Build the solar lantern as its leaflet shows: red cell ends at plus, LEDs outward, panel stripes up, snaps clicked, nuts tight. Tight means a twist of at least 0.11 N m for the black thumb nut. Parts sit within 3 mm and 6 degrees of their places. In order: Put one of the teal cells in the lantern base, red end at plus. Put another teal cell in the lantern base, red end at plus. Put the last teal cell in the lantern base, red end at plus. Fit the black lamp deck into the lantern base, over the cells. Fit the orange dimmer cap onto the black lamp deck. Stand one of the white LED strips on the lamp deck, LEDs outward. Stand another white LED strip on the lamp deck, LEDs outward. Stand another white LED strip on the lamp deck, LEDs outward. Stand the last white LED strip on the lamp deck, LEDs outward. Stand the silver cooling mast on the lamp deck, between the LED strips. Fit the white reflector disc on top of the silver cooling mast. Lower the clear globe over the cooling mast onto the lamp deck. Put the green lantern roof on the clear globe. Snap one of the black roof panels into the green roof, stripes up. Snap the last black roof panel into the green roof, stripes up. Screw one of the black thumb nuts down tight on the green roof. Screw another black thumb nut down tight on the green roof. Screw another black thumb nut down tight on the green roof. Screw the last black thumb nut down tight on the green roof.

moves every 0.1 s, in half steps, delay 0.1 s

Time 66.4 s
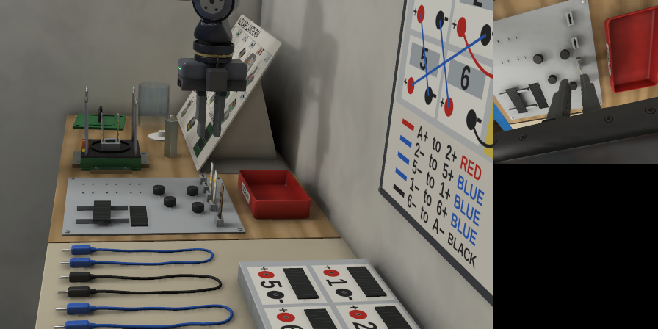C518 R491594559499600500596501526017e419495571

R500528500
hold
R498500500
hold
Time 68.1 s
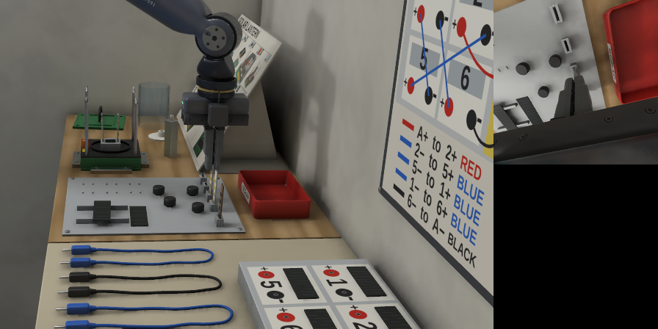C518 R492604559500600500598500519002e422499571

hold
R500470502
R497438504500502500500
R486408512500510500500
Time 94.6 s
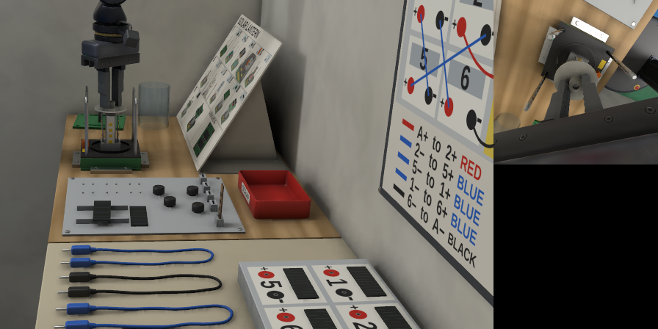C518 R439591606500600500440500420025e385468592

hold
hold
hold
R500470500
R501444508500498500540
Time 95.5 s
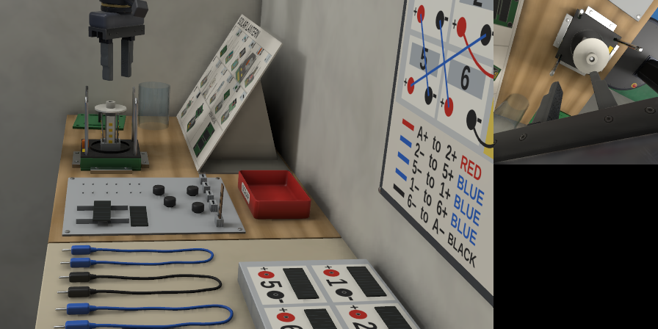C518 R441577620500600500449500414051e379466596

R522504621502474502537
R522506623502474500500
R522506623502474500500
R522506621500474500500
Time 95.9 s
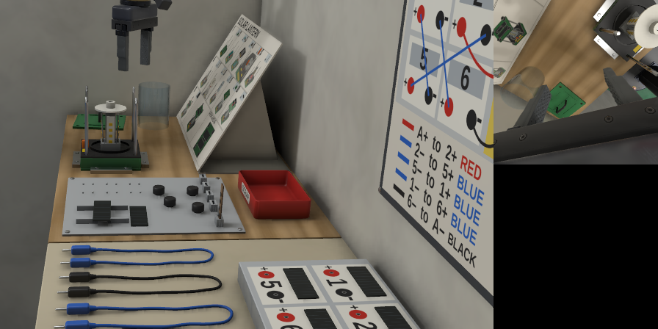C518 R446578644500600500464500407083e385470605

R522506621502474500500
R521512616502474500500
R518534598502480498500
R513556573502484498500
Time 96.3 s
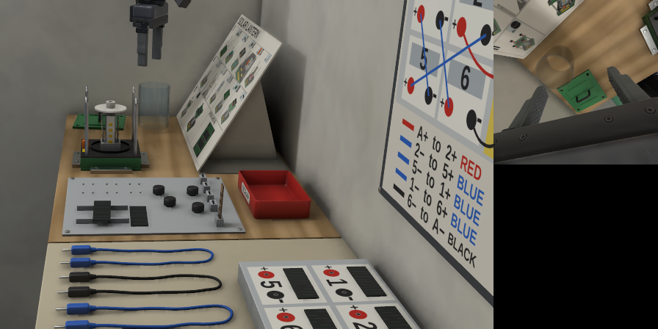C518 R451582672500600499484499401088e394483623

R507558537
R502548512
R500526500
R498508498500498500500
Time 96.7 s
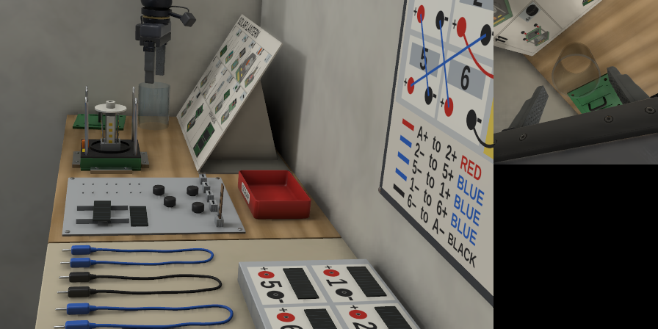C518 R452592677500600500487500401088e398490628

hold
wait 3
R499496496
hold
hold
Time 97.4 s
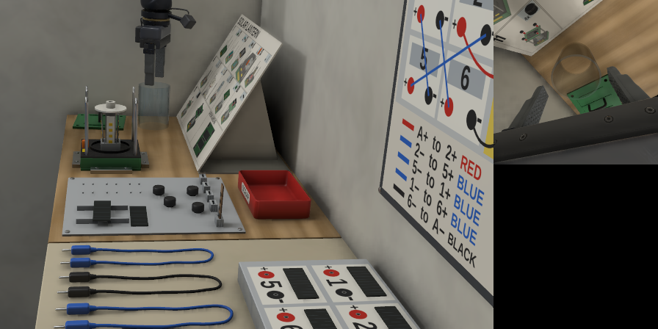C518 R452592677500600500488500401088e398490628

hold
R501516496
R501532496502502500500
R500536498
R500528498
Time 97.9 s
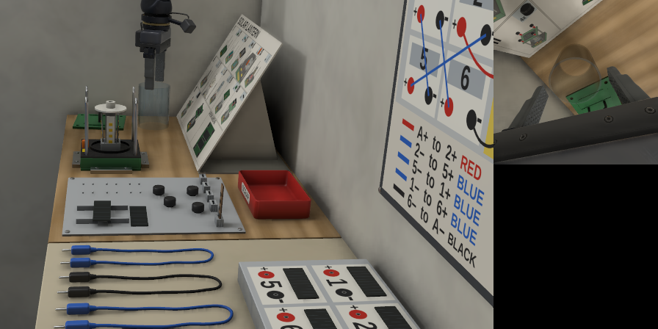C518 R452597677499600500488500401088e399492629

R498516498
hold
hold
R498496498500500498460
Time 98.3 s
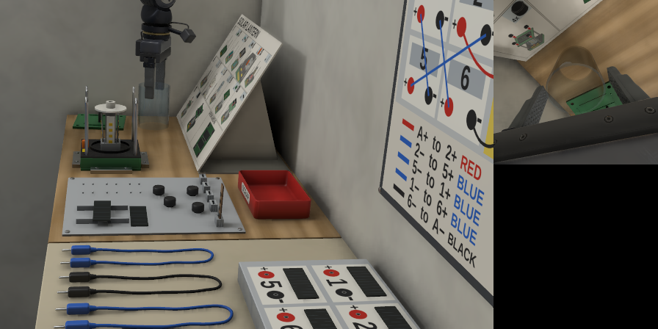C518 R452600677499600500487500401088e400493630

R498498498500500498460
R498498498500500500460
R500498498500500500460
R500498498500500500490
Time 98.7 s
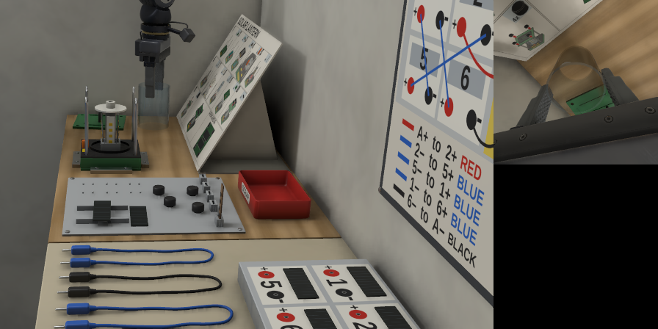C518 R452600677500600500487500401073e400493630

R498498498500500500490
R498498498500500500490
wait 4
R499472496
R497442491
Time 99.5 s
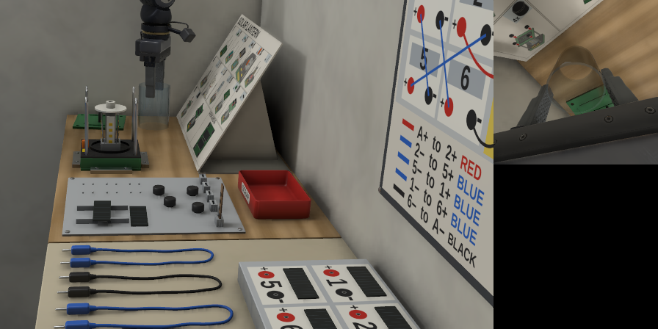C518 R452599677500600500488500401072e399492630

R494416473500496500500
R489406452500494500500
R487412427500492500500
R482428406500488500500
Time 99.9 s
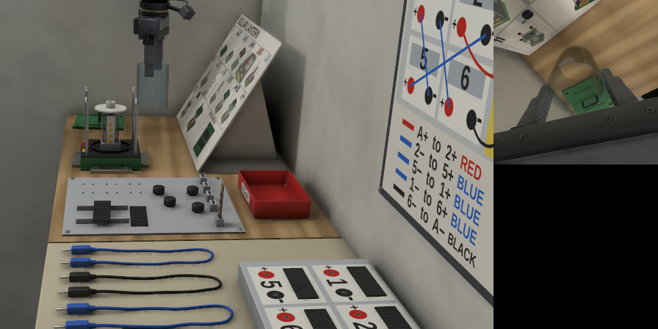C518 R451582670500600501491501400072e392480620

R480442394500486502500
R478448391498486502500
R478450390498486500500
R480450390498486500500
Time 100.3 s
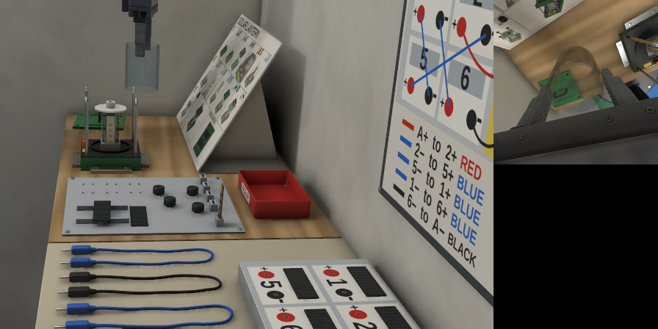C518 R447569647500600500501500400072e382469605

R480448388500486500500
R480450388500486500500
R479456388498486502500
R480468392498486502500
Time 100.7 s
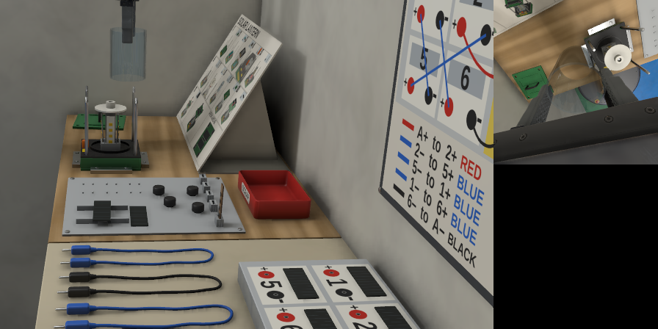C518 R442559624500600501511501401072e371462592

R483504410498488500500
R488542433498492500500
R494554461
R498544486
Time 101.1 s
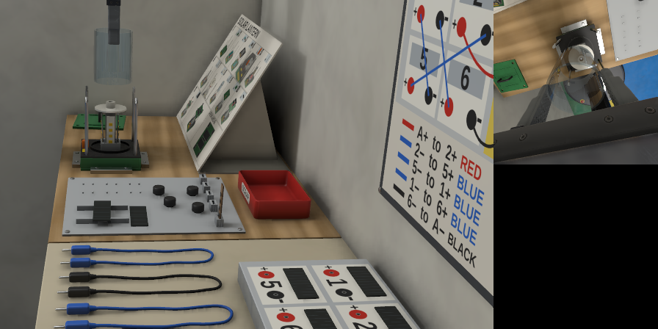C518 R439562607500600500519501402072e369462588

R499524496
hold
hold
R500500500
